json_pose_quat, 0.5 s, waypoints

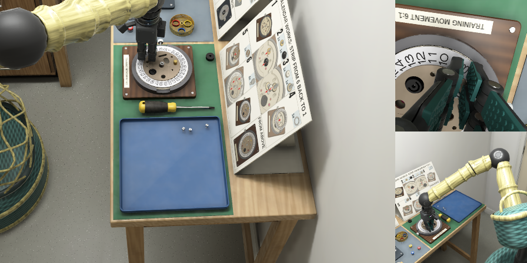R 674 -223 55, -2 0 -100, 31 95 -1, 8. Camera 477 -1299 1396, 18 50 -85, 97 -23 7
{"arm": {"position": [0.674, -0.223, 0.055], "rotation": [0.008, -0.159, -0.987, 0.002], "gripper": 0.008}}

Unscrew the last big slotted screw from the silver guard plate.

{"arm": {"position": [0.674, -0.231, 0.054], "rotation": [0.013, 0.085, -0.996, 0.001], "gripper": 0.023}}
